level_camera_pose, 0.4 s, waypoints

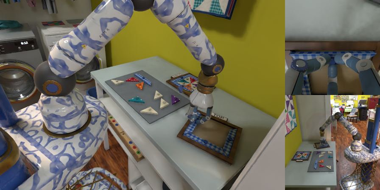R 243 480 520, -1 100 0, 91 1 42, 10, tips 0 -12 147, 11 6 147, -11 7 147. Base. Camera 520, 2 57 82, 100 -4 0
R561620380499600500591501542010t500500500i500500500m500500500 B500500500

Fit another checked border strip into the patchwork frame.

R560622380499600500591501542000t500506497i492495496m506495496
